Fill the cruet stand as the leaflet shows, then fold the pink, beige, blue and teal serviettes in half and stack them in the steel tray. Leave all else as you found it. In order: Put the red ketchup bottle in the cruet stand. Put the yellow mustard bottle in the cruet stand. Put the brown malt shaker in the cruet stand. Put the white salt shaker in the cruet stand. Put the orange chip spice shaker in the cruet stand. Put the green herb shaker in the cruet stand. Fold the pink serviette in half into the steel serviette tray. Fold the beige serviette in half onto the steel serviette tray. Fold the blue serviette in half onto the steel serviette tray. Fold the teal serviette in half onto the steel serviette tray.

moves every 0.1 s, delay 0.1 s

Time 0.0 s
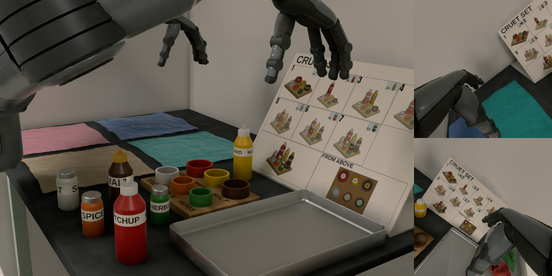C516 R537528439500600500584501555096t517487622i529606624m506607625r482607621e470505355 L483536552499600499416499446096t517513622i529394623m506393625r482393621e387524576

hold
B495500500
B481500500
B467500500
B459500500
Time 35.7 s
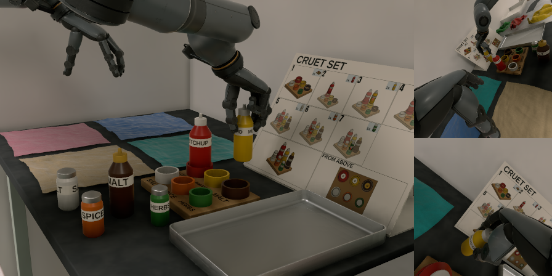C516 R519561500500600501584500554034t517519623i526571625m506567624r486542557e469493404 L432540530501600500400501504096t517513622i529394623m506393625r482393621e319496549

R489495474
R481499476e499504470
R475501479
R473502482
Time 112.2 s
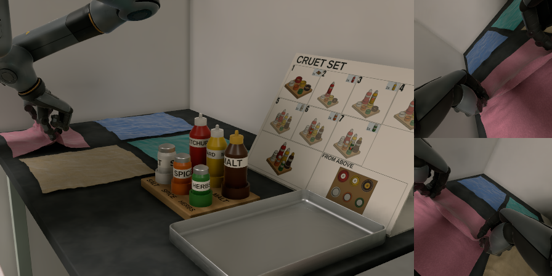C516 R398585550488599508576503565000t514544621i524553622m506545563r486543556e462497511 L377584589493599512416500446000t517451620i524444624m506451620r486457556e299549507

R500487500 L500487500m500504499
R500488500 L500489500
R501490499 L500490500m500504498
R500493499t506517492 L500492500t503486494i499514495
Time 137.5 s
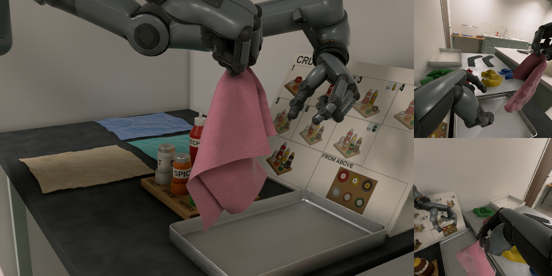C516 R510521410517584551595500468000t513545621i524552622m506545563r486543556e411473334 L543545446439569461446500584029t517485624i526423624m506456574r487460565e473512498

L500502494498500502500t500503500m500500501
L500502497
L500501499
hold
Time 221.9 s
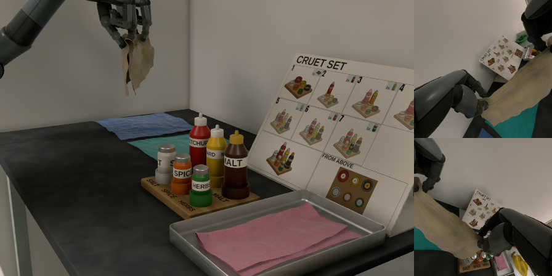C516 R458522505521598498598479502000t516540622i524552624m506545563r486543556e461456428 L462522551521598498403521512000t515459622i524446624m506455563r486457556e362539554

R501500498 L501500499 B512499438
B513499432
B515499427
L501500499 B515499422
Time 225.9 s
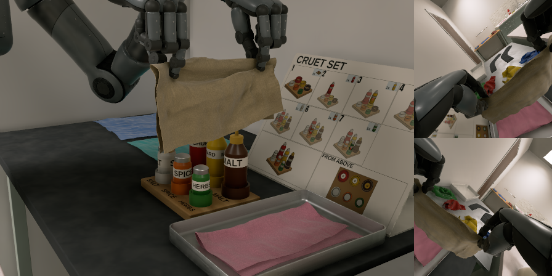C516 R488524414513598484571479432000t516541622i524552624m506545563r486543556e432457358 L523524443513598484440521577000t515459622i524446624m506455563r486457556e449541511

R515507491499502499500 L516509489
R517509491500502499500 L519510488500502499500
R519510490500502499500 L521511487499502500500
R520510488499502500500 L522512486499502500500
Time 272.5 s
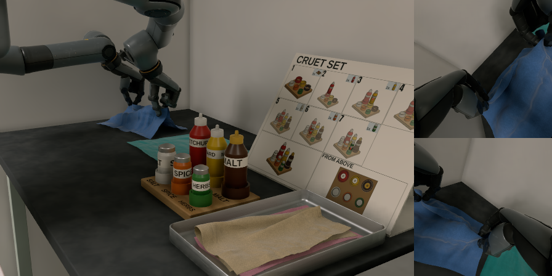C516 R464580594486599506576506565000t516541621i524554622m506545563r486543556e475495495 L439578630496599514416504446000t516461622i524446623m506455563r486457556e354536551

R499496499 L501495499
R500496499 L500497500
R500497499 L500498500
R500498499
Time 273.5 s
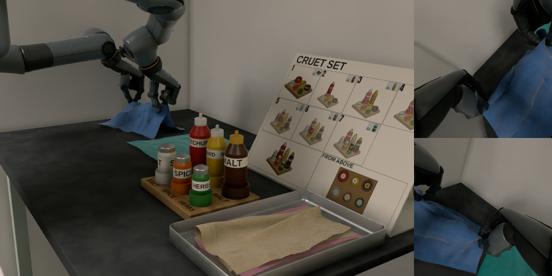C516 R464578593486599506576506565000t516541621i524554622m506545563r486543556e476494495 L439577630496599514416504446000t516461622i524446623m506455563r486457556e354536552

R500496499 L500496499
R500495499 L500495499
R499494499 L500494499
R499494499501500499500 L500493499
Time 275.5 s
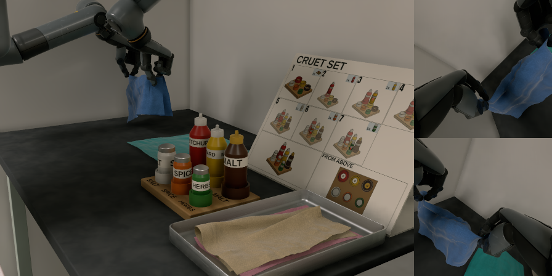C516 R461555586497599515577493564000t516541621i524554622m506545563r486543556e484480488 L438554624499599516415508448000t516461622i524446623m506455563r486457556e350536552

R496487491501501498500 L497488492501501499500
R495488491t503514495 L497488492501501499500
R495488491500501499500 L497487492501501498500
R496487491501501498500i499486494 L497487492
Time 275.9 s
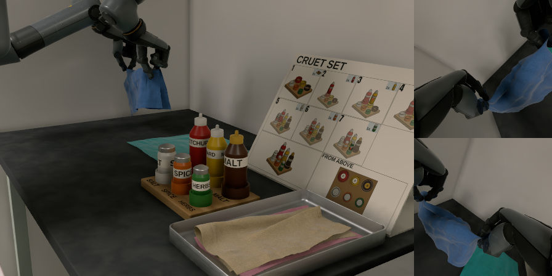C516 R460550583500599516577490563000t516541622i524554623m506545563r486543556e485476486 L437548620502598517415510449000t516461622i524446623m506455563r486457556e348537552

R495488491501501498500t503515494 L497488492500501499500
R495488490i499485493 L497487492500501499500
R495488490500501499500 L496488491501501498500
R495488490501501499500 L497488491501501498500
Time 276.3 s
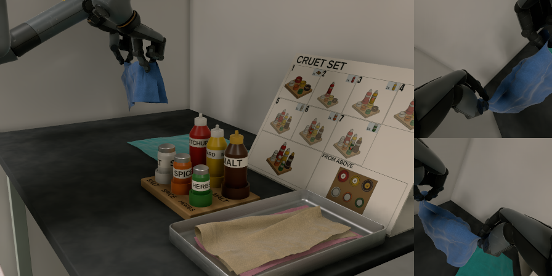C516 R458544579502598517578487561000t516541622i524553623m506545563r486543556e486472484 L435543617504598518414513450000t516461622i524446623m506455563r486457556e346538551

R495488490501502499500 L497488491500501499500
R495488490500502499500 L497489491500502499500
R494489490500501499500 L497490490
R494490490500501499500 L496489490500501500500
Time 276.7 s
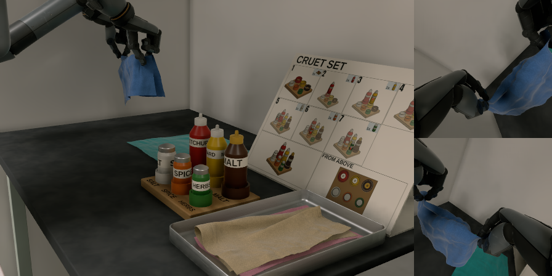C516 R456539574504598518579485559000t516541622i524553623m506545563r486543556e487469483 L434538613506598519413515452000t516461622i524446623m506455563r486457556e345539550

R494490490500502499500 L496488490500502499500
R494489489500502499500 L497489491
R494489489500502499500 L496490491501501499500
R494490489 L496490490501502499500
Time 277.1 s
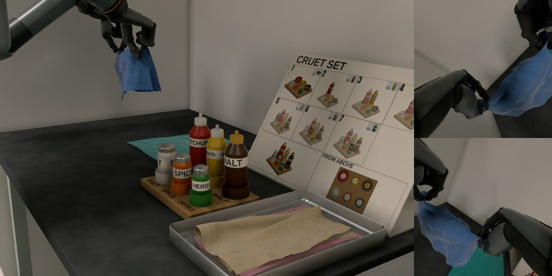C516 R453534570506598519580484557000t516541622i524553623m506545563r486543556e487466481 L433533609508598519413516454000t516461622i524446623m506455563r486457556e344539550

R494490489500501499500 L496490490
R494490489501502499500 L496490490500501500500
R494490489 L497489490500502499500
R493490489500502500500 L497489490
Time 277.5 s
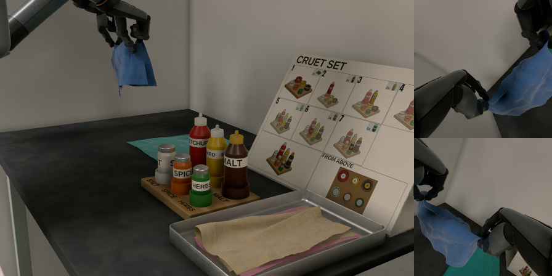C516 R450530564508598520581482555000t516541622i524553623m506545563r486543556e488464480 L431528604510597520411518457000t516461622i524446623m506455563r486457556e343540549

R493490489500502499500 L496490490500501499500
R494490490 L496490491500502499500
R494490490500501499500 L496490491
R495491490500502499500 L497491491500501500500
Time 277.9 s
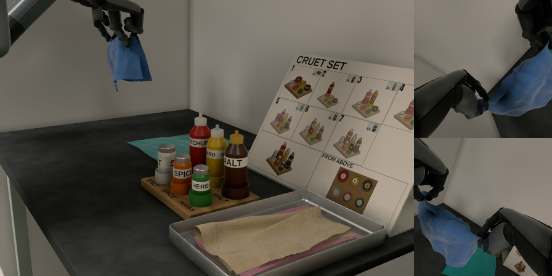C516 R448526560509598520582481554000t516541622i524553623m506545563r486543556e488461479 L429524600511597520411519459000t516461622i524446623m506455563r486457556e342540549

R495492491 L497492492501501500500
R496493492500501500500 L498492493501501499500
R496493493500501500500 L498493493500501499500
R496494494500501499500 L498494494
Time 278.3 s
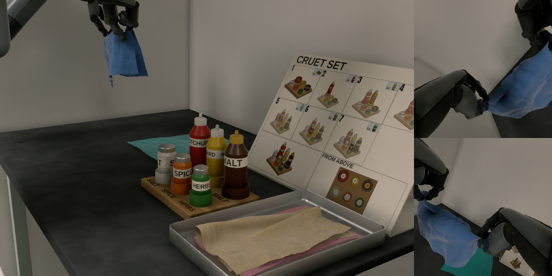C516 R446522556510597520583481552000t516541622i524553623m506545563r486543556e487459478 L428521596513597521410520461000t516461622i524446623m506455563r486457556e342540549

R497495494500501499500 L498495495500501500500
R497496495 L498495496
R498496496500501500500 L498496497500501500500
R498497497 L499496497
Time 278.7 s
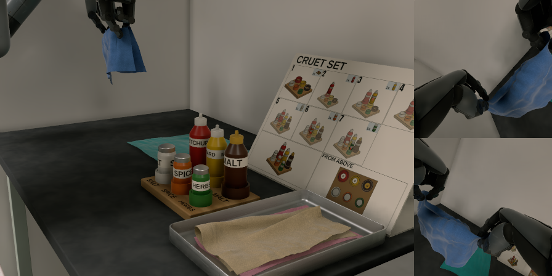C516 R445520554511597520584480551000t516541622i524553623m506545563r486543556e487458478 L427519595513597521410520462000t516461622i524446623m506455563r486457556e342540549

R498497498
R498498498 L500498498
hold
R500499499 L499499499
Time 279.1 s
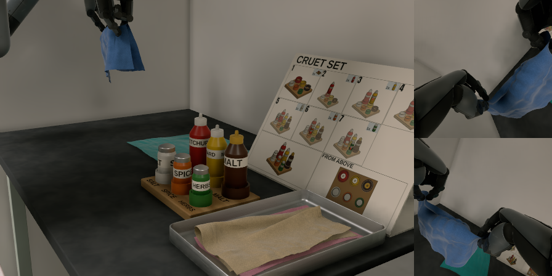C516 R444519553512597520584480550000t516541622i524553623m506545563r486543556e487458478 L427518594513597521410520462000t516461622i524446623m506455563r486457556e343540549

hold
hold
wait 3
R500498500 L500498500
R500497500 L500497500
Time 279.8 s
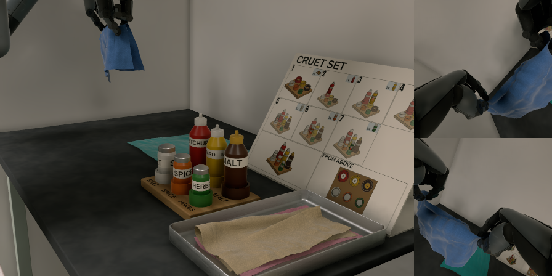C516 R444519553512597520584480550000t516541622i524553623m506545563r486543556e487458478 L427518594513597521410520462000t516461622i524446623m506455563r486457556e343540550

R500495499 L500495500
R500493499 L500493499
R500491500 L500491499
R500490500 L500490500
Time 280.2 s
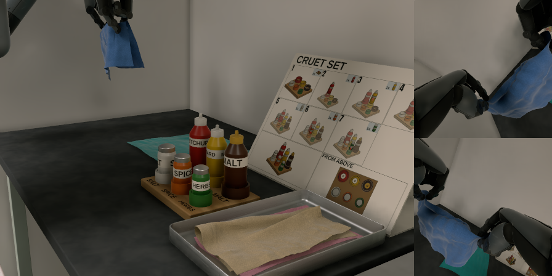C516 R444516553512597520584480550000t516541622i524553623m506545563r486543556e487456477 L427515593513597521410520462000t516461622i524446623m506455563r486457556e344539551

R500490500 L500490500500500499500
R500490500 L500491500
R499491500 L500492500
R499493500 L500492500
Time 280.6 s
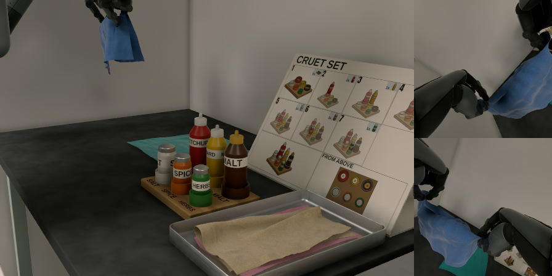C516 R444512553512597520584480550000t516541622i524553623m506545563r486543556e487455477 L427511594514597521410521462000t516461622i524446623m506455563r486457556e345537552

R500495500 L500494500
R500497500 L500497500
L500499500
L500499500
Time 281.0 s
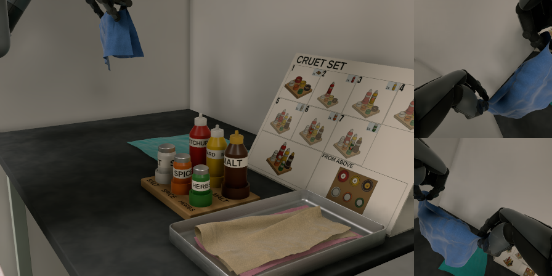C516 R444510553512597520584480550000t516541622i524553623m506545563r486543556e487454476 L427509594514597521410521462000t516461622i524446623m506455563r486457556e346536553

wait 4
B500500499
B500500494
B500500486
R501499499 B500500476
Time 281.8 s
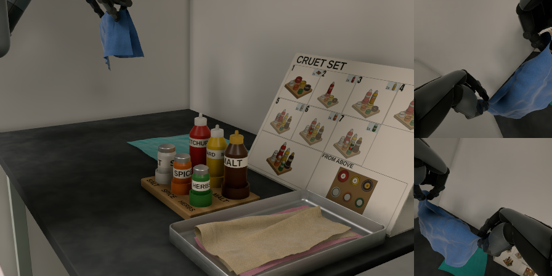C516 R445510552512597520584480550000t516541622i524553623m506545563r486543556e487454475 L428509593514597520410521463000t516461622i524446623m506455563r486457556e348536554

B500500468
L502500498 B500500461
R501500499 B500500454
B500500448
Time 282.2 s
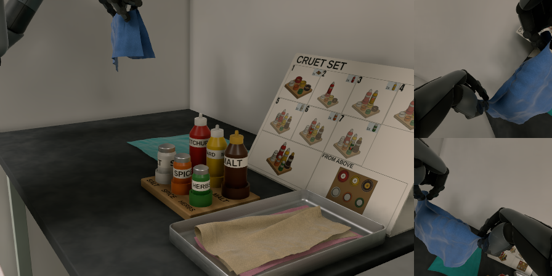C516 R454510544514597518589480541000t516541622i524553623m506545563r486543556e488454461 L442509586516597519406521472000t516461622i524446623m506455563r486457556e359536555

B500500442
L501499499500501500500 B500500436
R501500499500501500500 B500500430
R501500498 B500500426
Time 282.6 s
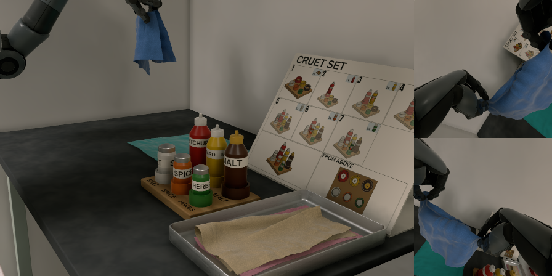C516 R471510525517597515596480521000t516541622i524553623m506545563r486543556e487454438 L468509568520597515402521493000t516461622i524446623m506455563r486457556e378536556

B500500423
B500500420
B500500417
B500500416
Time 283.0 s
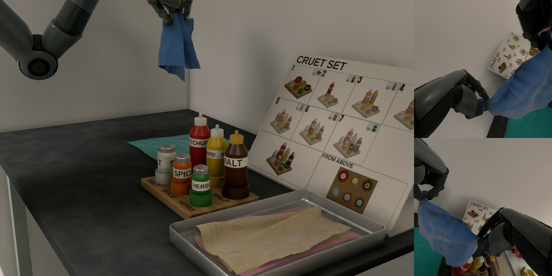C516 R484510498520597510598480497000t516541622i524553623m506545563r486543556e480454411 L491509542523597510404521516000t516461622i524446623m506455563r486457556e402536551

B500500416
B500500417
B500500418
B500500420
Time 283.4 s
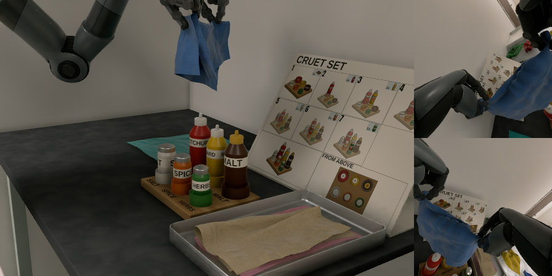C516 R491510468522597505594480473000t516541622i524554623m506545563r486543556e465454385 L509509509524597504411521540000t516461622i524446623m506455563r486457556e424536540

B500500423
B500500427
R499499500500500499500 B500500432
B500500437
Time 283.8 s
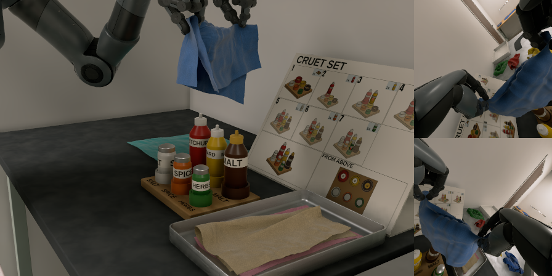C516 R491510444523597500587480455000t516541622i524554623m506545563r486543556e447454365 L517509480525597499420521557000t516461622i524446623m506455563r486457556e441536526

R500500501 B500500443
B500500450
R500500501 L500500501 B500500457
B500500464
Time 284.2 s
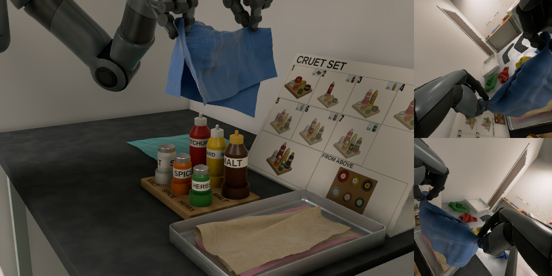C516 R488510424523597497578479441000t516541622i524554623m506545563r486543556e432454355 L518509455524597495431521569000t516461622i524446623m506455563r486457556e451536514

L500500502 B500500471
B500500480
R500500502 B500500488
L500500502
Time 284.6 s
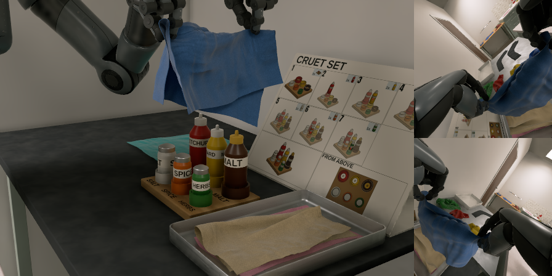C516 R485510415523597495573479435000t516541622i524554623m506545563r486543556e425454351 L518509444524597493437521574000t516461622i524446623m506455563r486457556e455536508

hold
hold
hold
hold
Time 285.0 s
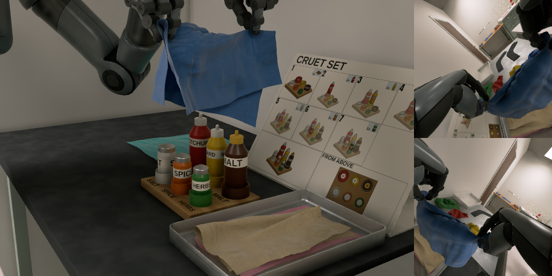C516 R485510415523597494573479435000t516541622i524554623m506545563r486543556e425454351 L518509444524597493437521575000t516461622i524446623m506455563r486457556e455536508

hold
hold
hold
hold
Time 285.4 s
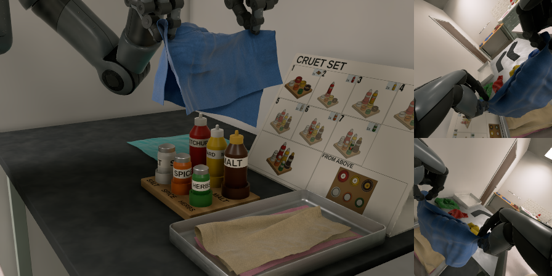C516 R485510415523597494573479435000t516541622i524554623m506545563r486543556e425454351 L518509444524597493437521575000t516461622i524446623m506455563r486457556e455536508

hold
hold
hold
hold
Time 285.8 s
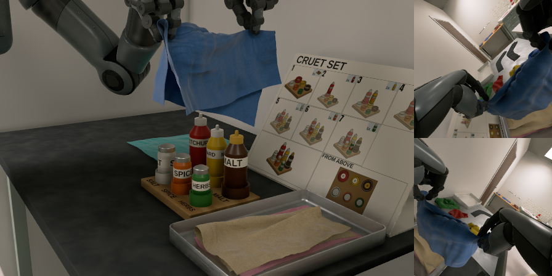C516 R485510415523597495573479435000t516541622i524554623m506545563r486543556e425454351 L518509444524597493437521575000t516461622i524446623m506455563r486457556e455536508

hold
hold
hold
R501501499 L501500499
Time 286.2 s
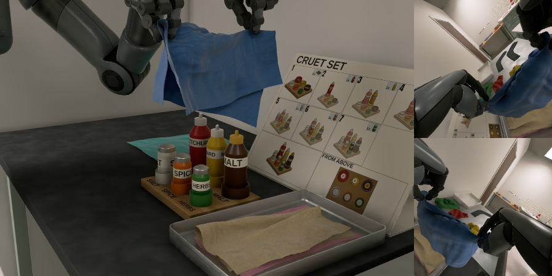C516 R485510415523597494573479435000t516541622i524554623m506545563r486543556e425454351 L518509444524597493437521575000t516461622i524446623m506455563r486457556e455536508

R502501499 L502501499
R503502498 L504501498
R505503498500501499500 L505501497500501499500
R506504497501501499500 L507502495
